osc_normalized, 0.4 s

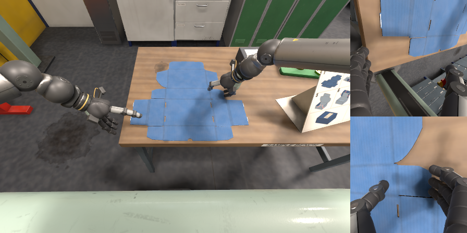R 639 -221 37, 35 23 -91, 2 -97 -24, 69, tips 0 -44 145, 23 43 146, 0 43 146, -23 43 147. L 426 193 92, 0 -61 -79, 1 -79 61, 126, tips 0 76 145, 23 -74 147, 0 -74 147, -23 -74 147. Base. Head -1 58. Camera 123 -1 610, 53 -1 -85, -1 -100 0

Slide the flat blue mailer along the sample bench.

[-0.024, 0.232, 0.003, 0.000, 0.004, 0.053, -0.11, 0.000, 0.000, 0.000, 0.000, 0.000, 0.000, 0.000, 0.000, 0.000, 0.000, 0.000, 0.000, 0.000, 0.000, 0.000, 0.000, 0.000, 0.000, -1.00, 0.000, 0.000, 0.000, 0.000, 0.000, 0.000, 0.000, 0.000, 0.000, 0.000, 0.000, 0.000, 0.000, 0.000, 0.000, 0.000, 0.000]
